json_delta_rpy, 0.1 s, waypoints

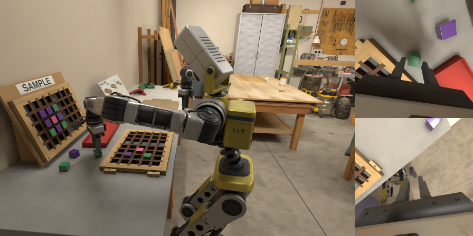R 249 -331 132, -1 0 -100, -22 -97 0, 23. L 542 152 49, 0 1 -100, 78 -63 0, 43. Base. Camera -40 919 536, 24 -91 -35, -96 -27 3

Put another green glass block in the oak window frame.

{"right": {"position": {"x": -0.3, "y": -0.3, "z": -0.1}, "rotation": {"roll": -0.3, "pitch": -0.6, "yaw": -0.1}}, "left": {"position": {"x": 0.1, "y": -0.2, "z": -15.7}, "rotation": {"roll": -0.1, "pitch": -0.1, "yaw": -0.3}}}
